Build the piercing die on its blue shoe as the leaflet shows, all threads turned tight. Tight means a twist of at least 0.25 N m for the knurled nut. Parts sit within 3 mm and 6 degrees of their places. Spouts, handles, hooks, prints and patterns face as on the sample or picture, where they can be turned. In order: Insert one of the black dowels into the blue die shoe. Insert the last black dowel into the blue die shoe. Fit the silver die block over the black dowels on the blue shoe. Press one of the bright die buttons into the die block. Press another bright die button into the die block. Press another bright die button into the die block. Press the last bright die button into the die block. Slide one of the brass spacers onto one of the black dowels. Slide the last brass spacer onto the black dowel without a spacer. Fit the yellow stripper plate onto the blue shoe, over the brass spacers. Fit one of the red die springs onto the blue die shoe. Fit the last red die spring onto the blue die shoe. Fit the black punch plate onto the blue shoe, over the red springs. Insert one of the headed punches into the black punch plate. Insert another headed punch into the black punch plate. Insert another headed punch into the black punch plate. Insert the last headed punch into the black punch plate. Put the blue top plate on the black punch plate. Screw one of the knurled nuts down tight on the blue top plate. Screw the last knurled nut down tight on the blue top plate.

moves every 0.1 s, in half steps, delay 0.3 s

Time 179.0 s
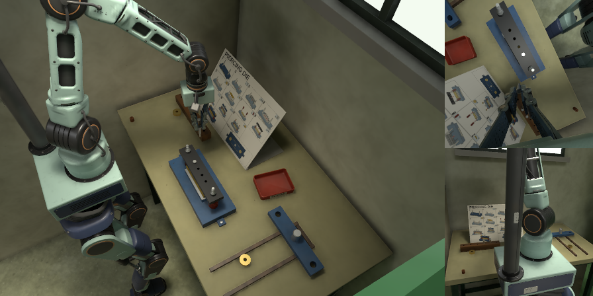C553 R485719436500600501402500478012e418593422

R495508431
R494516457
R497520476e511506515
R500520490e512506521
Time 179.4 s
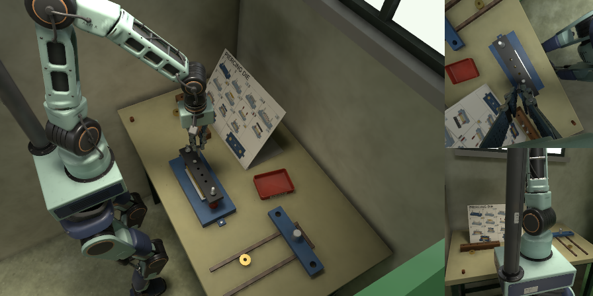C553 R484719417499600500402500479012e418592414

R500514497e510504514
R500508500
hold
hold
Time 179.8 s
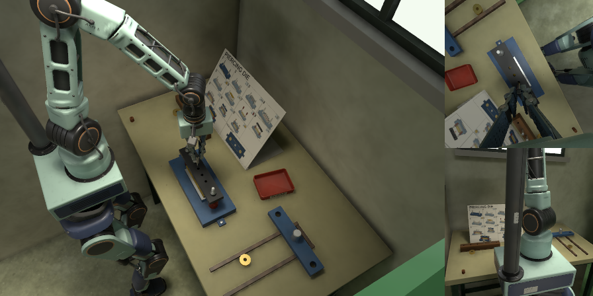C553 R484723413499600499402499479012e420593417

R500500500
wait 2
R502506501
R502514501
R500516500
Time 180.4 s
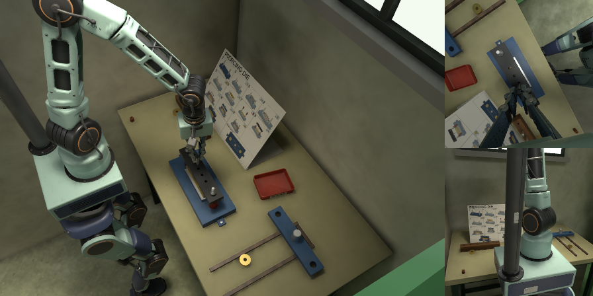C553 R484724413500600500402499479012e421593418

R500514500
R500510500
R500508500
R500508500
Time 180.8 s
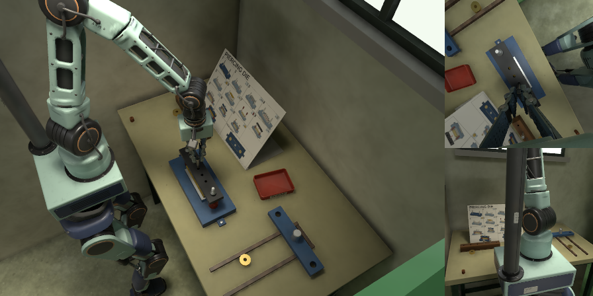C553 R484727413500600499402499479012e423594420

R500510500
hold
hold
hold
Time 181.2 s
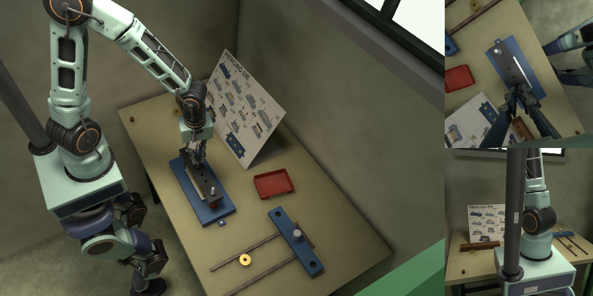C553 R484729413500600500402499479012e425595421

hold
R500510500500500500500
R500518500
R500528500
R500536500
